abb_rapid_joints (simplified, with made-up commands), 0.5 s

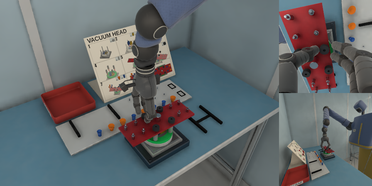R joints 129 15 -136 117 -45 19 -169, 670 -50 144, 1 -1 -100, 99 -13 1, 28, tips 0 -27 177, 15 24 178, -15 24 178. Torso joints 661. Base. Camera 101 261 755, 70 -35 -63, -45 -89 0
MoveAbsJ [129.0,14.9,-135.8,116.8,-45.3,19.3,-168.5], v10, fine, tool0;
g_MoveTo 28.5;
Set_thumb [0.0,-27.0,176.8];
Set_index [15.2,24.0,178.0];
Set_middle [-15.2,23.8,178.4];
Set_torso [661.2];
Set_base [0.0,0.0,0.0];

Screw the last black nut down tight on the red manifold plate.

MoveAbsJ [129.5,14.8,-135.9,118.8,-44.8,16.4,-170.9], v20, fine, tool0;
g_MoveTo 15.3;
Set_thumb [0.0,-19.2,174.9];
Set_index [15.2,19.0,177.9];
Set_middle [-15.2,16.7,177.3];
